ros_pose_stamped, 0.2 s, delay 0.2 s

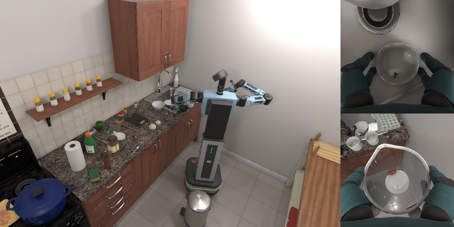R 429 -168 1167, 50 43 -75, 64 -77 -1, 112, tips 19 -67 128, 19 67 129, -19 60 133, -19 -62 132. L 524 411 763, 23 13 -96, 50 -87 0, 92, tips 18 54 131, 19 -54 131, -19 -54 131, -19 54 131. Base. Camera -1693 381 2231, 82 4 -57, 9 -99 6
right_pose: {position: {x: 0.4286, y: -0.1678, z: 1.1668}, orientation: {x: -0.880, y: -0.318, z: -0.330, w: 0.123}}
right_gripper: {position: 0.1117}
right_thumb: {thumb_x: 0.0188, thumb_y: -0.0668, thumb_z: 0.1282}
right_index: {index_x: 0.0186, index_y: 0.0666, index_z: 0.1290}
right_middle: {middle_x: -0.0186, middle_y: 0.0599, middle_z: 0.1325}
right_ring: {ring_x: -0.0186, ring_y: -0.0621, ring_z: 0.1318}
left_pose: {position: {x: 0.5241, y: 0.4109, z: 0.7628}, orientation: {x: -0.957, y: -0.257, z: -0.129, w: 0.035}}
left_gripper: {position: 0.0918}
left_thumb: {thumb_x: 0.0184, thumb_y: 0.0541, thumb_z: 0.1306}
left_index: {index_x: 0.0186, index_y: -0.0539, index_z: 0.1313}
left_middle: {middle_x: -0.0186, middle_y: -0.0539, middle_z: 0.1308}
left_ring: {ring_x: -0.0186, ring_y: 0.0537, ring_z: 0.1310}
base: {forward: 0.0000, left: 0.0000, turn_left: 0.000}

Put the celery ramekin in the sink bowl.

right_pose: {position: {x: 0.4284, y: -0.1679, z: 1.1672}, orientation: {x: -0.880, y: -0.318, z: -0.330, w: 0.123}}
right_gripper: {position: 0.1022}
right_thumb: {thumb_x: 0.0176, thumb_y: -0.0479, thumb_z: 0.1332}
right_index: {index_x: 0.0196, index_y: 0.0366, index_z: 0.1340}
right_middle: {middle_x: -0.0166, middle_y: 0.0009, middle_z: 0.1285}
right_ring: {ring_x: -0.0166, ring_y: -0.0011, ring_z: 0.1288}
left_pose: {position: {x: 0.5250, y: 0.4109, z: 0.8025}, orientation: {x: -0.958, y: -0.257, z: -0.124, w: 0.035}}
left_gripper: {position: 0.0912}
left_middle: {middle_x: -0.0186, middle_y: -0.0540, middle_z: 0.1308}
left_ring: {ring_x: -0.0186, ring_y: 0.0538, ring_z: 0.1310}
